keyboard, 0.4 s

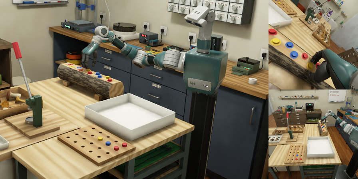R -230 649 2159, 0 100 1, -66 1 -75, 33, tips 15 23 124, 24 71 125, 6 71 126, -10 42 62, -21 39 56. Base. Camera 800, 2 34 94, 100 -6 0

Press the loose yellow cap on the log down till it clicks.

> d4 f1 w5 ring 0 0 2 little -1 0 1
